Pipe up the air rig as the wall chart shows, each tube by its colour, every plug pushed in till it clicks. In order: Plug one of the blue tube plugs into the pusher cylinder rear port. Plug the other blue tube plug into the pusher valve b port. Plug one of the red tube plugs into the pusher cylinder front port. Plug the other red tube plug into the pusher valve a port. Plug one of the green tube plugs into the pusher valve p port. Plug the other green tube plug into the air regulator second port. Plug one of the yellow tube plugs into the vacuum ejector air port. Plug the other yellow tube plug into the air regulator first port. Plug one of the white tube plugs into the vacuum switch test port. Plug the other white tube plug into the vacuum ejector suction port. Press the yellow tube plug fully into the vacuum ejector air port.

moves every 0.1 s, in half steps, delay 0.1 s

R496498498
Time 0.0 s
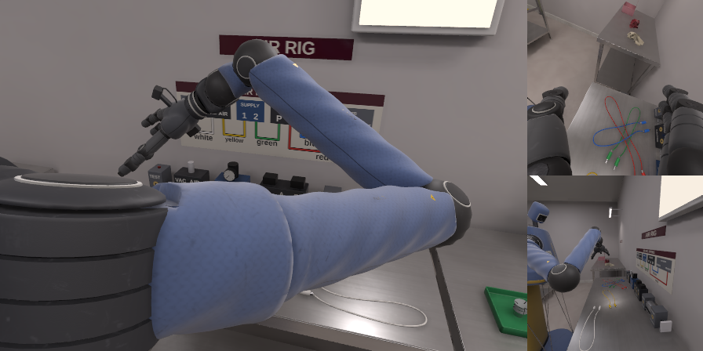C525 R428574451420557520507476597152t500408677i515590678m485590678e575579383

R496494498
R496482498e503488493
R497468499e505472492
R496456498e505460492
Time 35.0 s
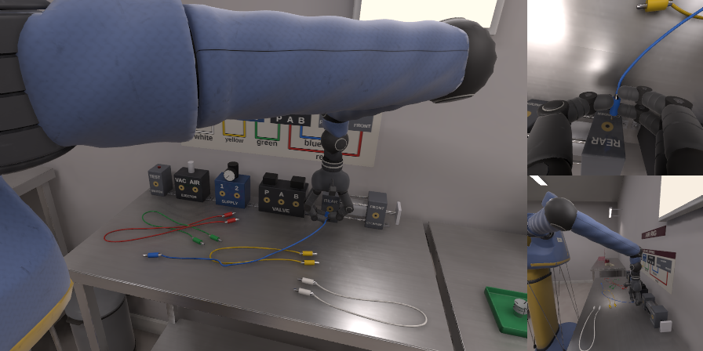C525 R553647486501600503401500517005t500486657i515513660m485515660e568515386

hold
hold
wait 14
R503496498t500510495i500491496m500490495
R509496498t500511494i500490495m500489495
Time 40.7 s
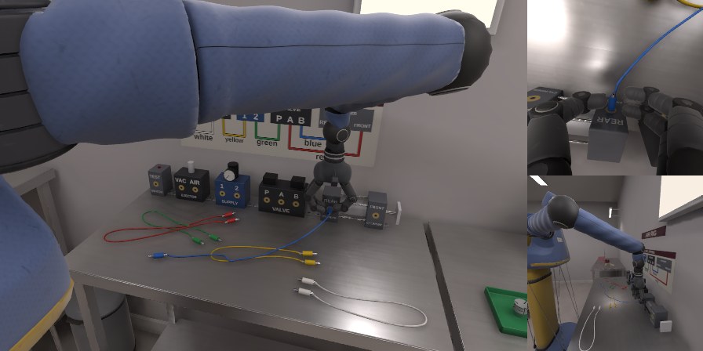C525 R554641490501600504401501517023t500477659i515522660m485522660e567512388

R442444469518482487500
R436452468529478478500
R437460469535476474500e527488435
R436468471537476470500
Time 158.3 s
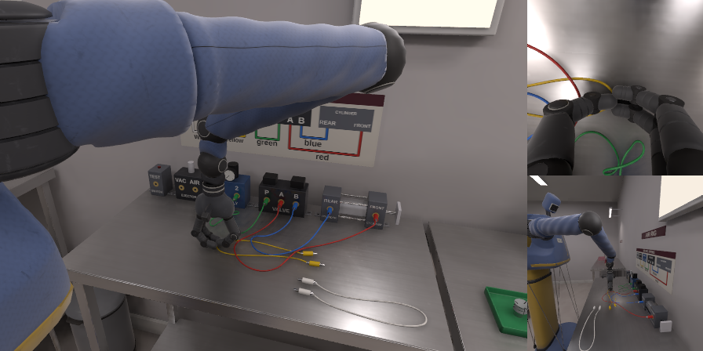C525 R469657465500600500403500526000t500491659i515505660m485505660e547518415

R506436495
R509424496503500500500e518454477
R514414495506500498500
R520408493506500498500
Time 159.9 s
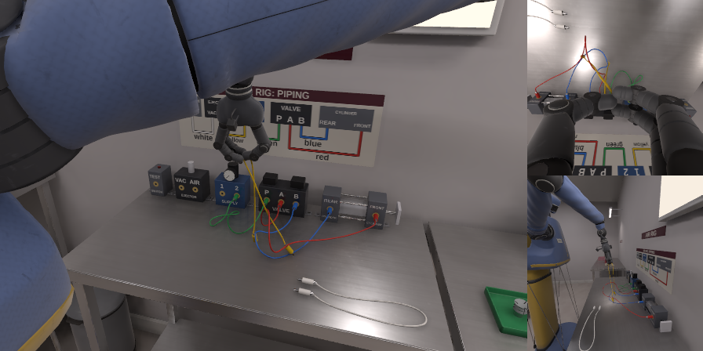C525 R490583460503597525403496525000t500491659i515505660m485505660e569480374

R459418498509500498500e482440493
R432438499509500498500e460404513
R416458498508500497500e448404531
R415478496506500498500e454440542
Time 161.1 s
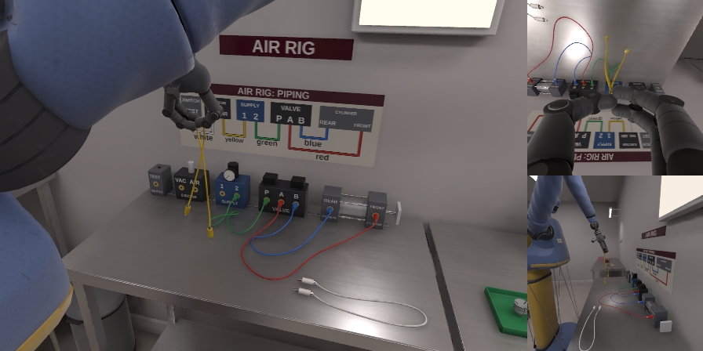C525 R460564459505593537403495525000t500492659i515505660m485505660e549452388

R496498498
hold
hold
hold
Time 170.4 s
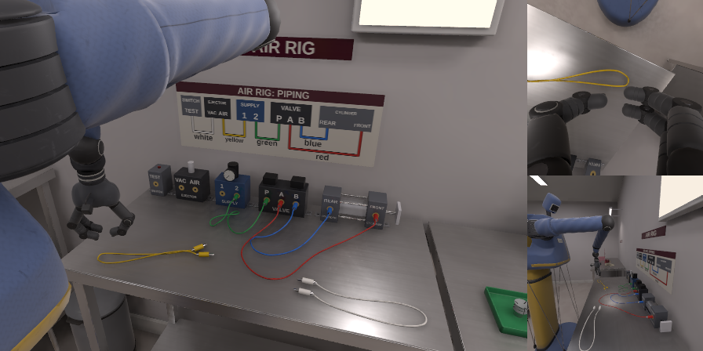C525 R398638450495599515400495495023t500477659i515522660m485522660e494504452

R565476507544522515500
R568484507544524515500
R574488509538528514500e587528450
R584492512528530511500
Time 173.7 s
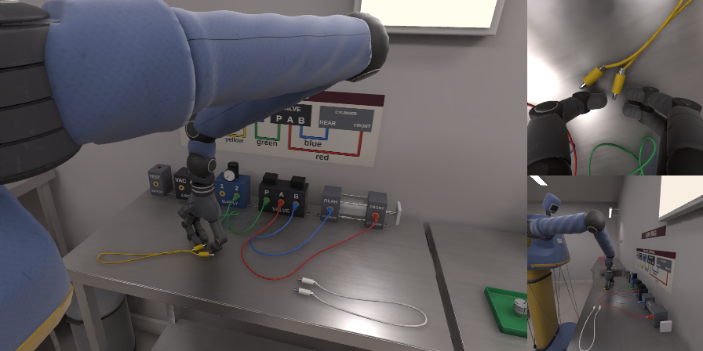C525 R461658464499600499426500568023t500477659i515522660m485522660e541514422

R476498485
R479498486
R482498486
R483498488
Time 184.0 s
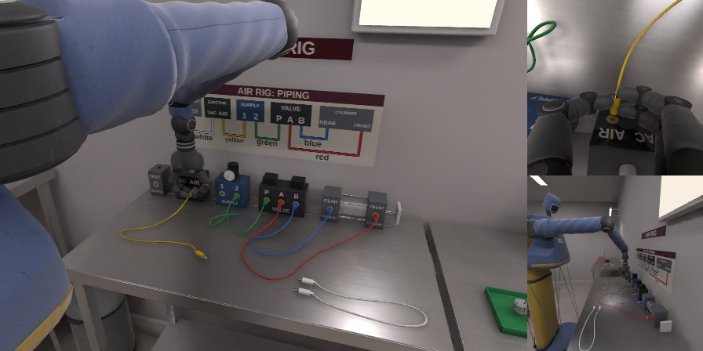C525 R440647521501600503402500517004t500486658i515512660m485514660e503508448

R500498507e491502504
R500496510e491498504
R501496512
R502498513500502500500
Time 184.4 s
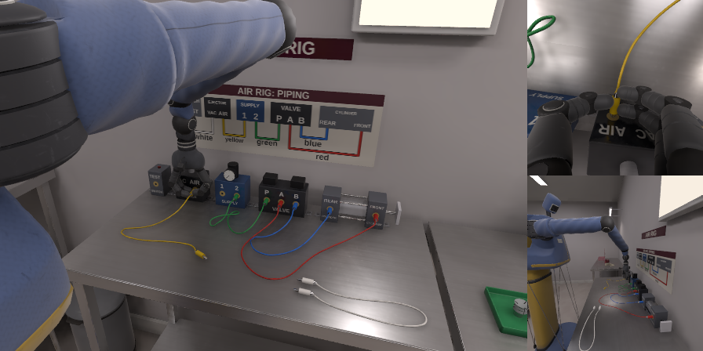C525 R441647523501600503401500517004t500486658i515512660m485514660e502508449

R502498513
R503496518
R504496519
R503498518
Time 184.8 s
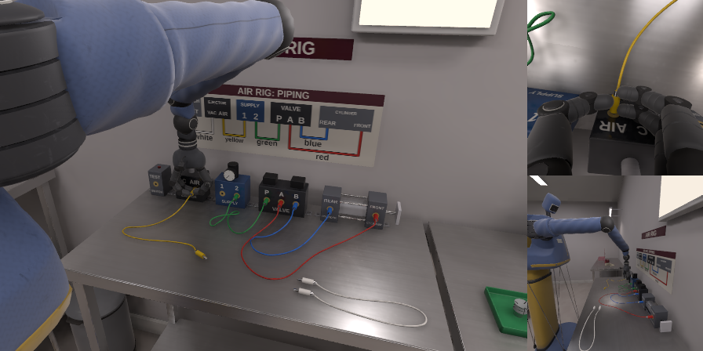C525 R441647524501600502402500518004t500486658i515512660m485514660e501508449

R502498509
R500498503
R499498498
R498498494
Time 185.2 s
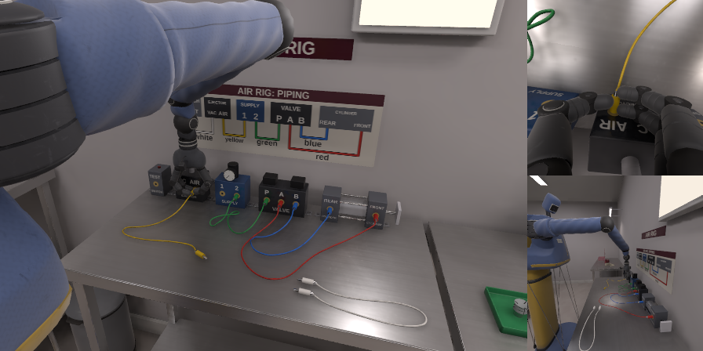C525 R441647525501600503402500518004t500486658i515512660m485514660e501508449

hold
R498498494
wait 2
Rt500511493i500491495m500490495
Rt500503497i500498498m500497498
Rt500494501i500507500m500505500
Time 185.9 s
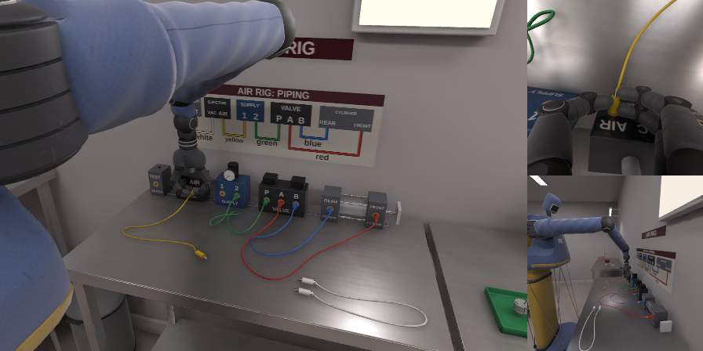C525 R441647525501600503402500518004t500486658i515512660m485514660e501508449

Rt500490502i500509501m500508500
Rt500490502i500510501m500508500
Rt500494500i500506500
Rt500499499i500502500m500502500
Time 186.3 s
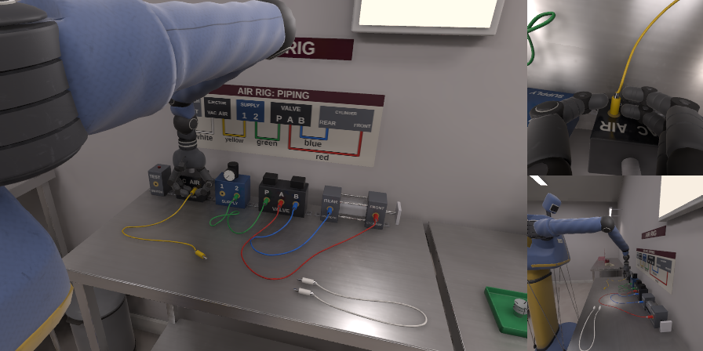C525 R441647524501600503402500518022t500477659i515521660m485521660e502508449

hold
R496500498506498498500
R495500496518494494500
R495500496526490491500
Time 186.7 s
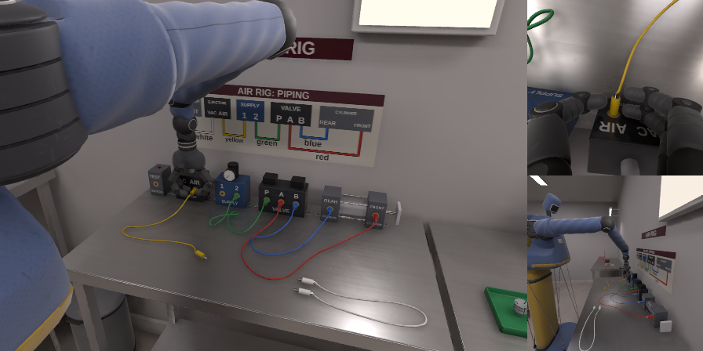C525 R441647524502600506401501517023t500477658i515522660m485522660e502508449

R492500496528488491500
R492502496521492494500
R496500498510496497500
Re498500501
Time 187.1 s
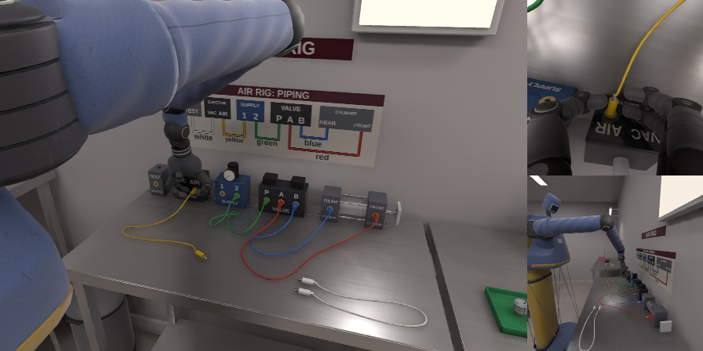C525 R440648524506597523401504510023t500477658i515522660m485522660e506506447

hold
hold
R498498497t500506500i500495500m500495500
hold
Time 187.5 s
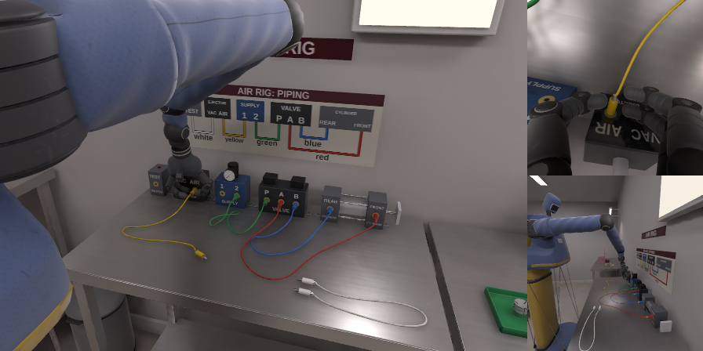C525 R440648524506597523401504510022t500477658i515522660m485522660e506506447

Ri500495500m500495500
Rt500498500i500495500m500495500
Ri500495500m500495500
Ri500495500m500495500
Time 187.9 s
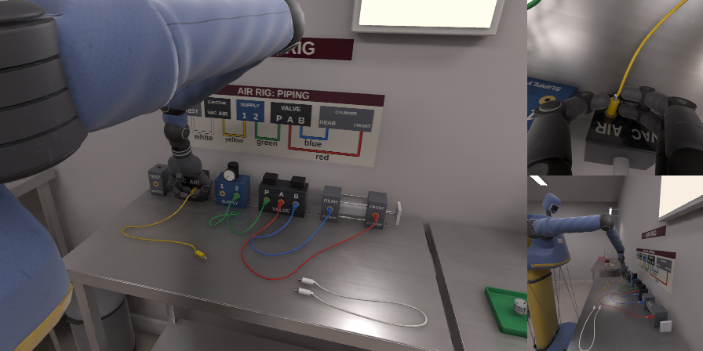C525 R440648524506597523401504510013t500480659i515516660m485516660e506506447

Ri500494500m500495500
Ri500494500m500495500
Ri500494499m500495500
Ri500494499m500500499
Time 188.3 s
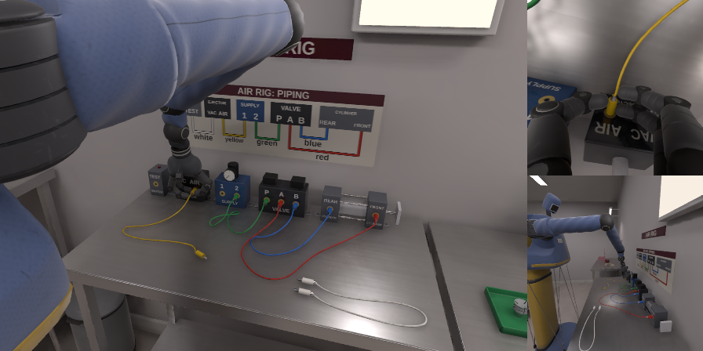C525 R440648524506597523401504510010t500478659i515512661m485511660e506506447

Ri500493499m500501500
Rt500505499i500496498m500497499
Rt500511495i500492495m500491496
Rt500517492i500488492m500486493
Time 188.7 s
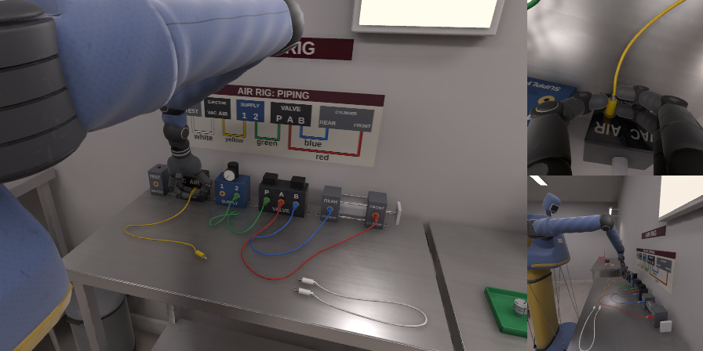C525 R440648524506597523401504510008t500479659i515509661m485510660e506506447

R498498501t500518490i500486491m500486492
R499498506
R500498510t500516491
R504496515
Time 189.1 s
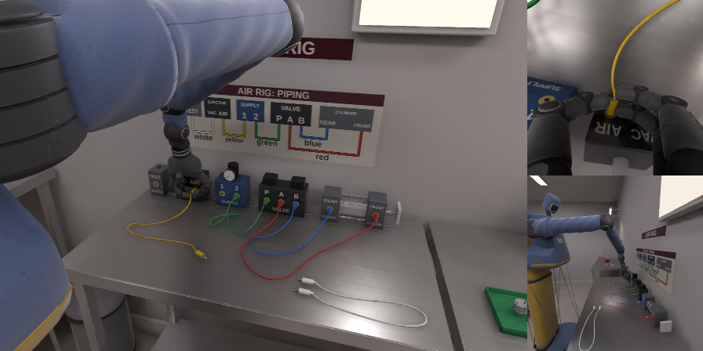C525 R440648524506597523401504510004t500482658i515508660m485510660e505506447

R503498518
R504498519
hold
R502496516
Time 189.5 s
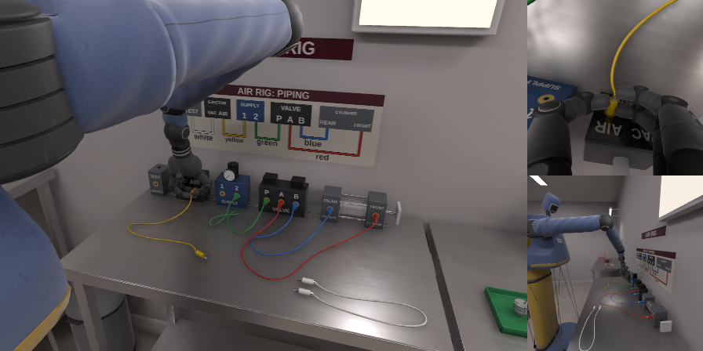C525 R440648525506597524401504510004t500482658i515509660m485510660e505506447

R501496512
R501496504
R499496498
R498496497
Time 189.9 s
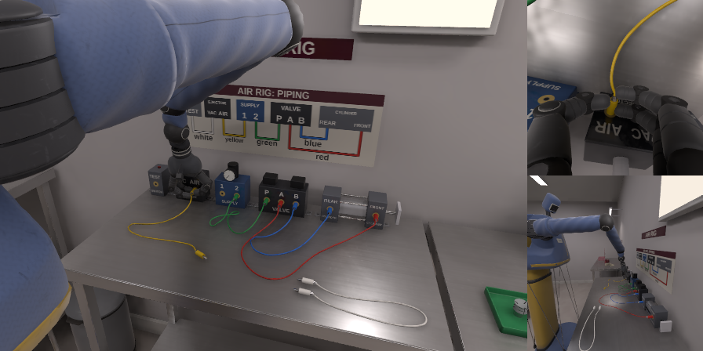C525 R440648525506597524401504511004t500482658i515508660m485509660e505506447

R498496497
R498496497
hold
hold
hold
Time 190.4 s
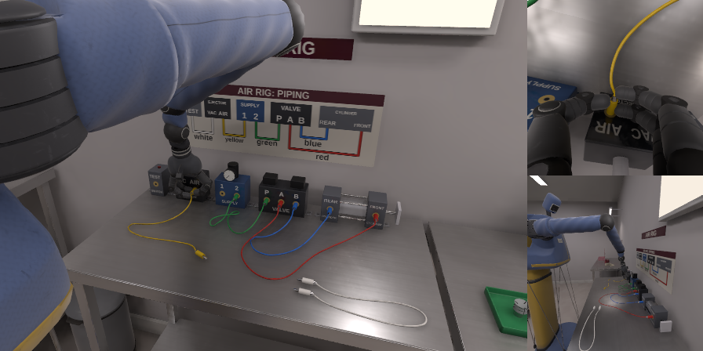C525 R440648525506597523401504510004t500482658i515508660m485510660e506506447

Ri500487493
Rt500511494i500493495m500492495
Rt500502499i500505499m500503499
Rt500496501i500512500m500511500
Rt500494501i500513500m500512500
Rt500494501i500511500m500511500
Rt500497500i500505500m500505500
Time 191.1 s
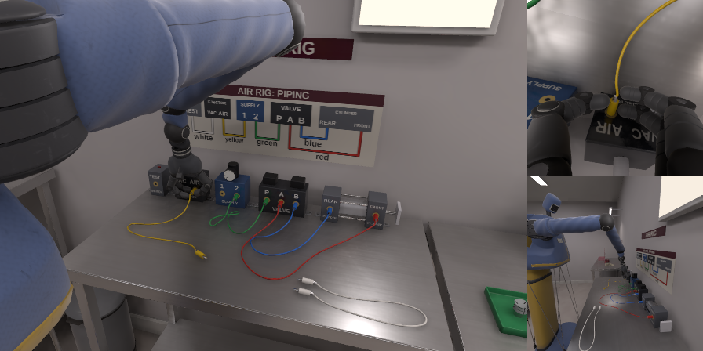C525 R441648524506597523401504510016t500479659i515518660m485518660e506506447

Ri500501500m500501500
R498496497i500499500
R498486494t500501500
R497472490
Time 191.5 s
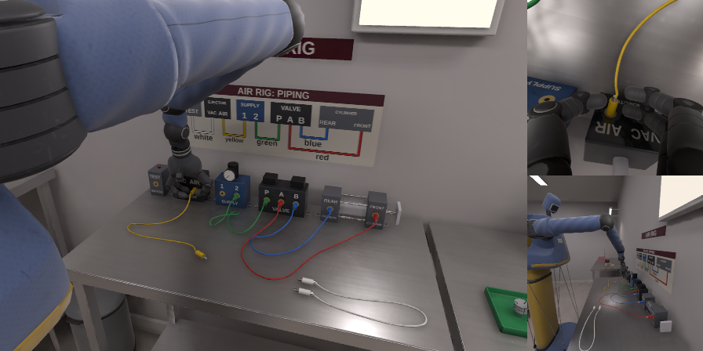C525 R440648524506597523401504510024t500476659i515523660m485522660e506506447

R497454480e511472492
R499442468500498500500e519460486
R499442456501480494500e520450483
R501448452503458490500
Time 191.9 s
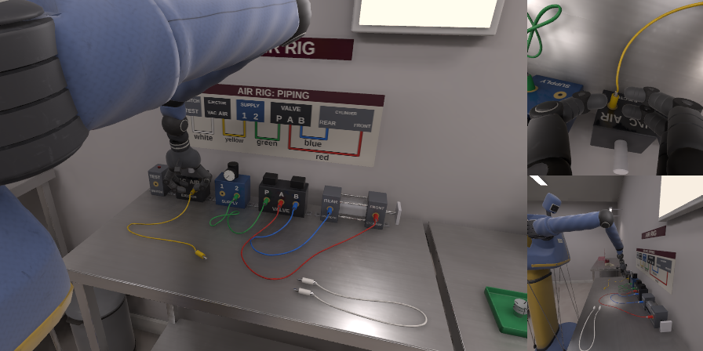C525 R440639520506597524401504510023t500477659i515522660m485522660e509499444

R503458450508442487500
R506466448512434483500e534452469
R506472448517430480500e540468467
R505476449519430476500e557500463
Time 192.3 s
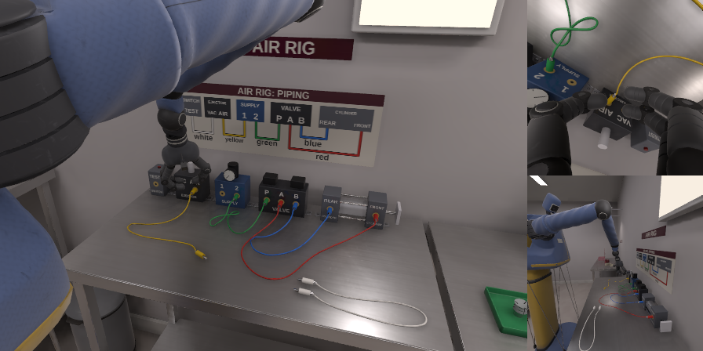C525 R442630510504595532406514470023t500477659i515522660m485522660e516487438

R506482451520432473500e560518463
R508484454520432470500e563530461
R507486455519432466500e548518467
R507490455517434462500e549528466
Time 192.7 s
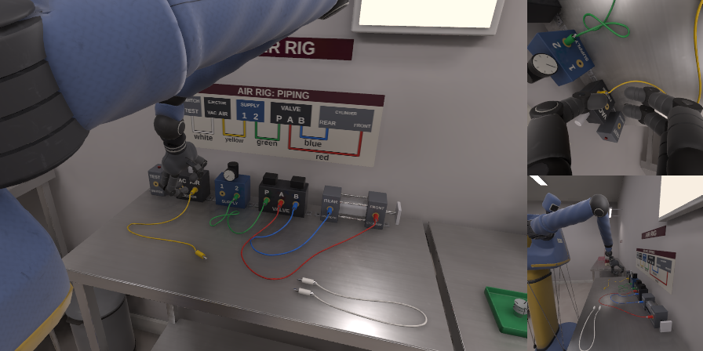C525 R443626500502588548438539432023t500477659i515522660m485522660e527488431

R508492457515436459500e543528471
R509496456512436456500e543534471
R508496457508436454500e540528470
R509500458503438453500e531516474
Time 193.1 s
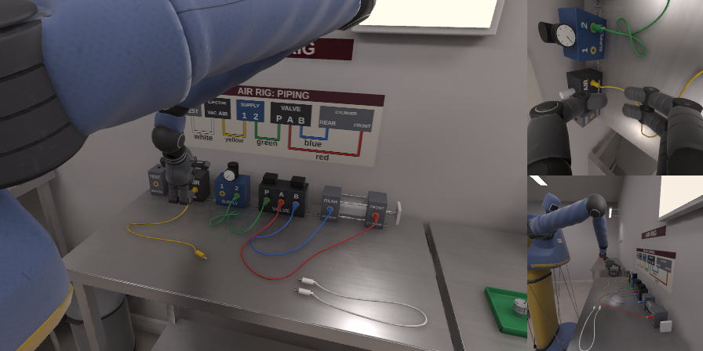C525 R446624490501581558492558419023t500477659i515522660m485522660e535493425

R510500460500438453500e532526473
R510502460499438451500
R510504460497438452500
R509506461494436452500e523518480
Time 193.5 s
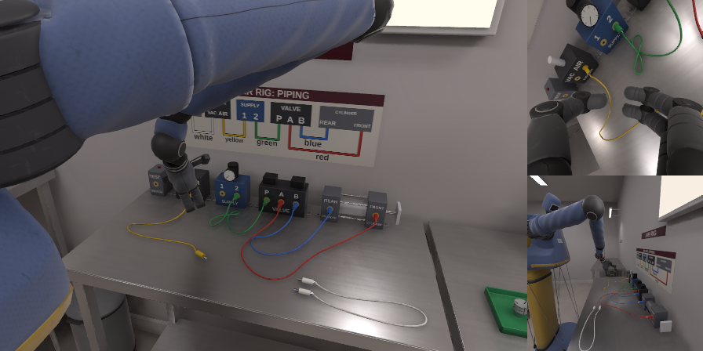C525 R449625482502580560550551430023t500477659i515522660m485522660e540496421

R510508463490436453500e524520479
R511510462485438456500
R508510464480436460500
R506512465477436462500e510502490
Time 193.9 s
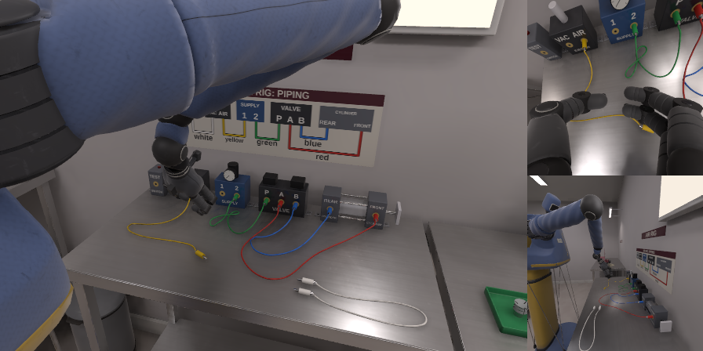C525 R452627473503584555590522462023t500477659i515522660m485522660e542496419

R509514466474436465500e518514484
R509518466469434468500
R510522467468432474500
R507524470467432480500
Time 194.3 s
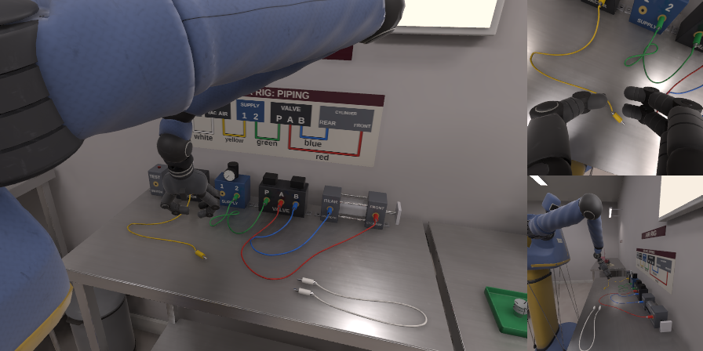C525 R454631465503592539599493510023t500477659i515522660m485522660e544496418

R507528470465432484500e494494505
R506532471466434488500e488496511
R505536476470438493500e491506512
R503538480475444496500e490514513
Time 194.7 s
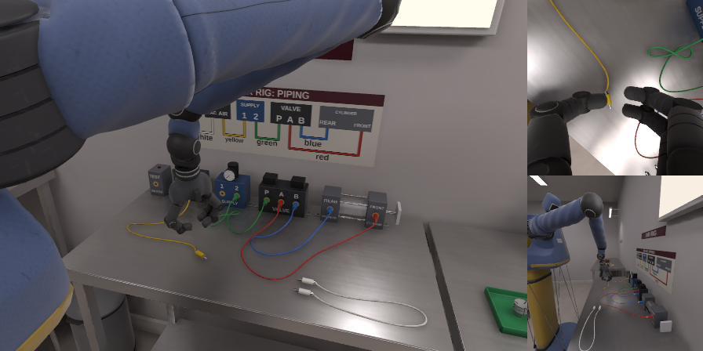C525 R456638458501599516579489560023t500477659i515522660m485522660e542495419

R502536483482454499500e493516510
R500534487488464501500e484504515
R498530491493478500500e469474526
R498526494497490500500e454458532
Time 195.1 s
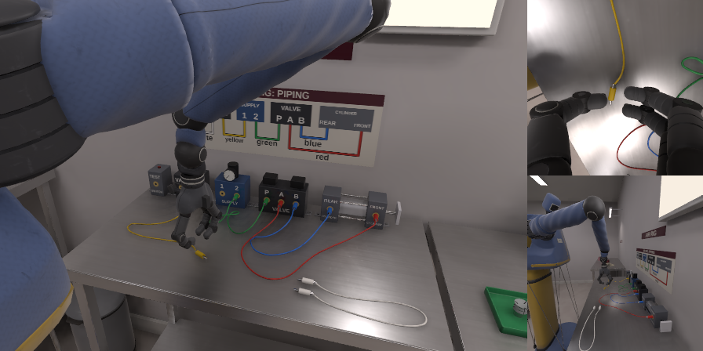C525 R457647455499600502552499585023t500477659i515522660m485522660e538496423

R499516498e468470521
R498510497e490492507
hold
R500500497
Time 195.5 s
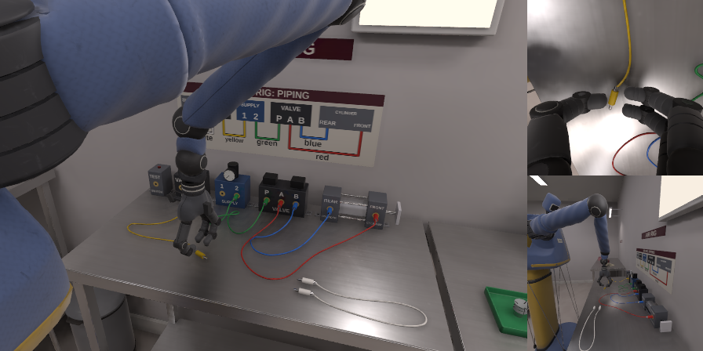C525 R457651454499600501548500588023t500477659i515522660m485522660e531490428

hold
R497498500
hold
hold
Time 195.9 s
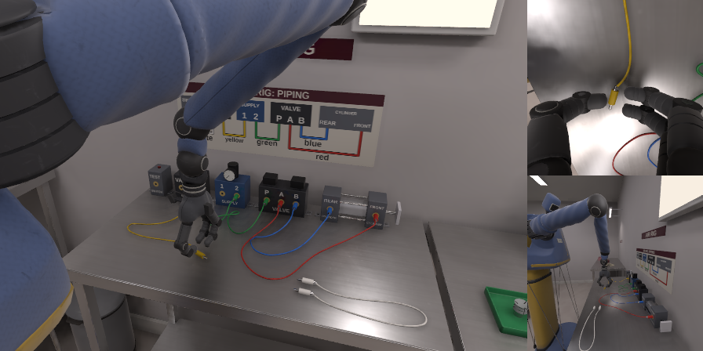C525 R457652454499600501549500587023t500477659i515522660m485522660e531490428

hold
hold
R496510501500498500500e486496511
R494522502e471490522
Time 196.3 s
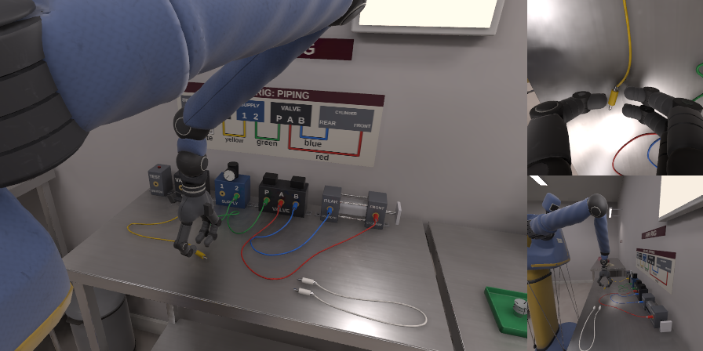C525 R457652454499600501548500587023t500477659i515522660m485522660e531490428

R494522502500498500500e474496519
R494518499e484504512
R498514497e496508505
R499508498e501508502
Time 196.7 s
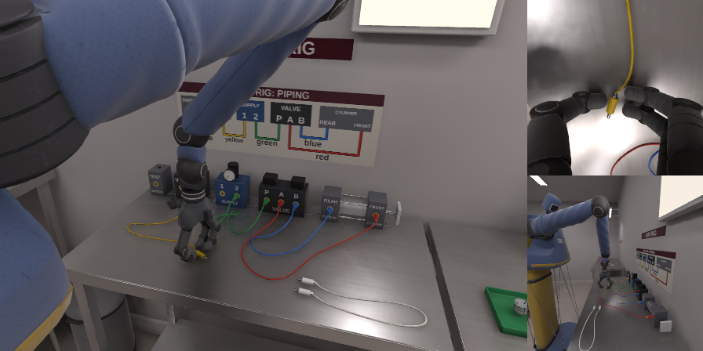C525 R456657455499600500547500588023t500477659i515522660m485522660e525489432

R499504498e501506502
R499504498e497506502
Ri500499501m500500501
hold
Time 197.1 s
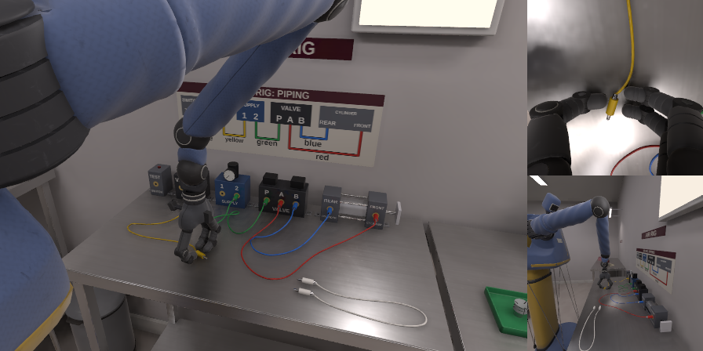C525 R457658455499600501547500588022t500477658i515522659m485522659e524489433

Rt500501500i500499500m500499500
Rt500504498i500497499m500497499
Rt500505498i500496499m500496499
Rm500497500
Rt500501500i500499500
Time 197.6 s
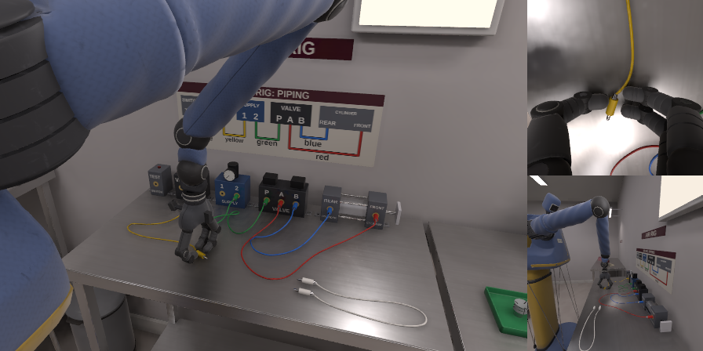C525 R457658455499600501547500588017t500480657i515520658m485519658e524489433

Rt500496502i500504502m500504502
Rt500495502
Ri500505503m500505503
Rt500496502m500505503
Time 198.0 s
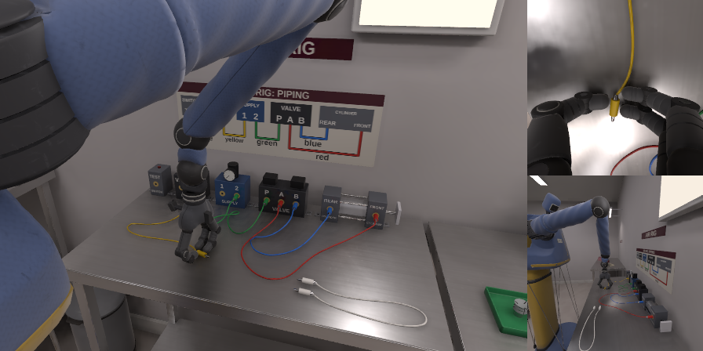C525 R457658455499600501547500588017t500479657i515520659m485519658e524489433

Ri500504503m500505503
Rt500497502i500504503m500505503
Ri500504502m500505503
Rt500500501i500501501m500502501
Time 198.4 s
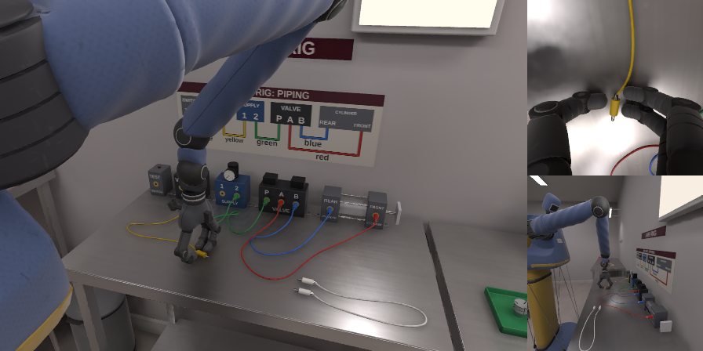C525 R457658455499600501547500588022t500477658i515521660m485521660e524489433

Rt500503500i500499500m500499500
Rt500505498i500497499m500497499
Rt500505498i500496499
Rm500497499
Rt500502500
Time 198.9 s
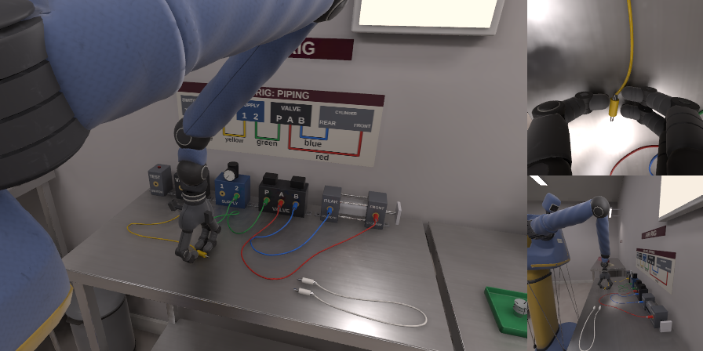C525 R457658455499600501547500588015t500481657i515518658m485519658e524489433

Rt500502500i500498500m500498500
hold
Rt500502500i500498500m500498501
hold
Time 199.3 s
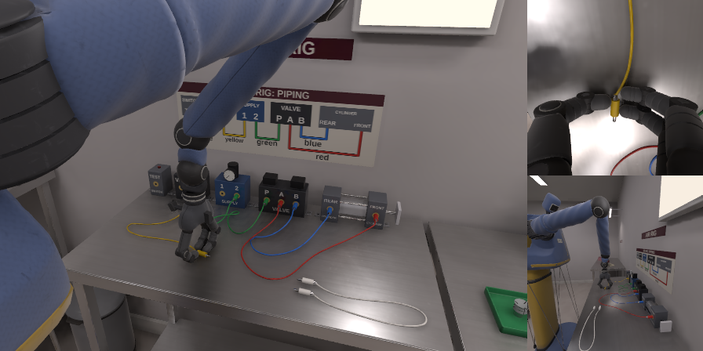C525 R457658455499600501547500588011t500483657i515517658m485517658e524489433

Rt500504499i500497500m500497500
Rt500504498i500496499m500496499
Rt500505498i500496499
Ri500496499m500496499
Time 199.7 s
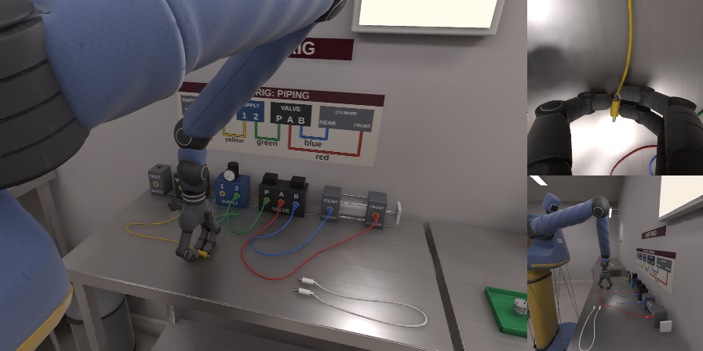C525 R457658455499600501547500588008t500485656i515515658m485516658e524489433

hold
R496496495i500496499m500496499
R498492497m500495499
R497486500t500504499
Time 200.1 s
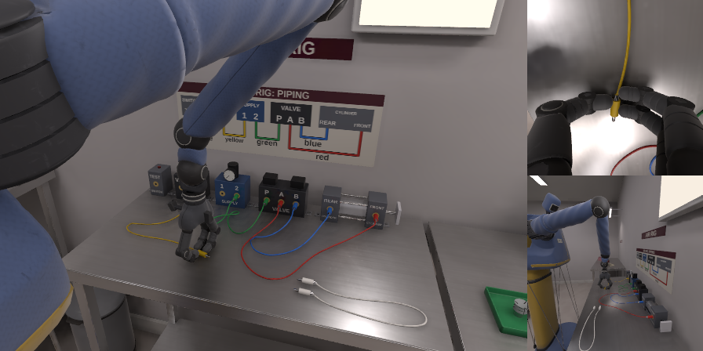C525 R457658455499600501547500588007t500485656i515514659m485516658e524489433

R496482498i500496499
R496480498t500505499e514502489
R499482498t500505498m500495499e522508486
R499490498i500495498
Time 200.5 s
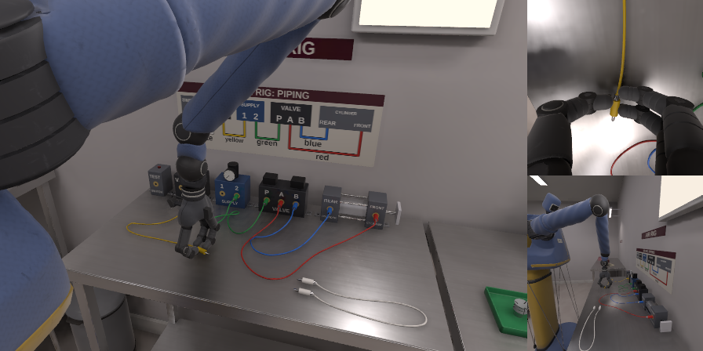C525 R457655455499600501547500588006t500486657i515514659m485515659e525488432

Rt500505498m500494498
hold
hold
Ri500495498
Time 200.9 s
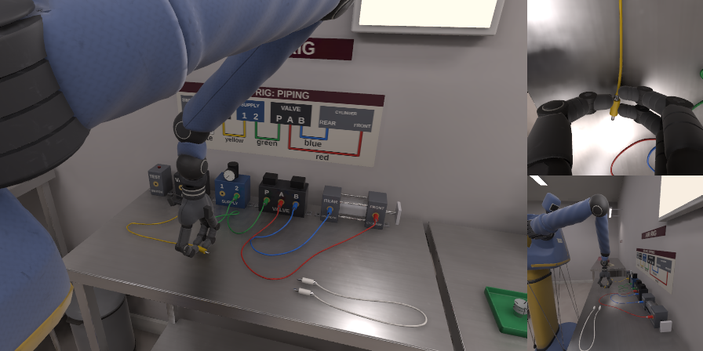C525 R457654455499600501547500588006t500486657i515513659m485515660e527488431

Rt500506497
hold
Rm500494497
hold
hold
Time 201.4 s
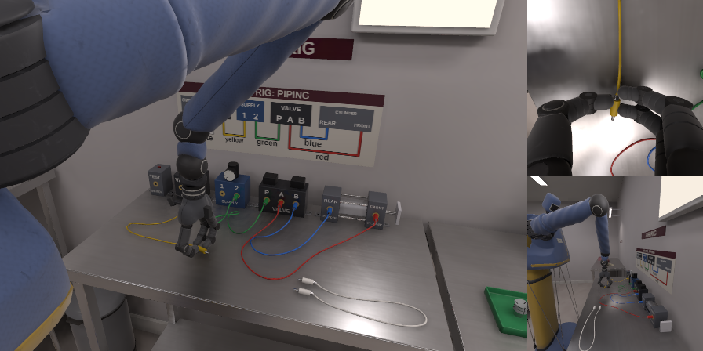C525 R457654455499600501547500588005t500486657i515513660m485515660e527488431

hold
R497484500t500507496i500493497m500492497
R497470500502502499500t500508496e526500481
R498456501502508499500m500492496e543516468
R498448504502518499500m500492496e557530460
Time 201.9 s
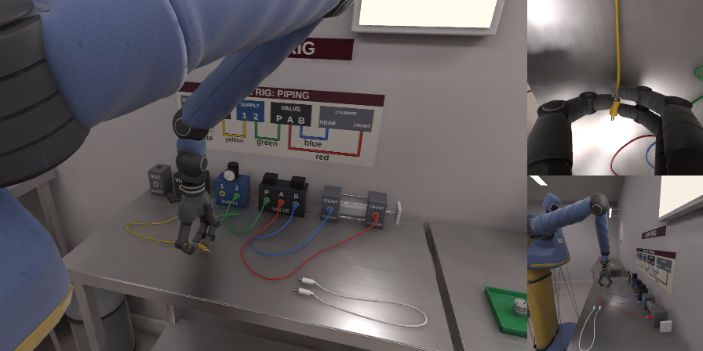C525 R457651455499600501548500588004t500486657i515513660m485515660e529487429

R499446508509538498500t500508496i500493496e558544457
R498450511516558498500e542530466
R498456514523570500500m500491496
R496458515530574503500
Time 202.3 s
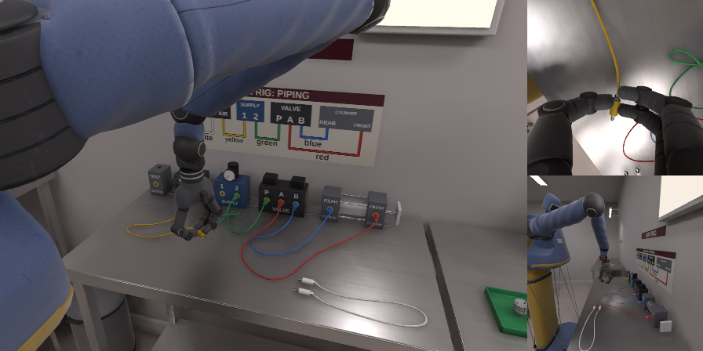C525 R457639457501600510575493566004t500487657i515513660m485515660e541493420

R496464515532576509500
R499466518534576515500e522506479
R500472520534574519500
R501474522535572524500
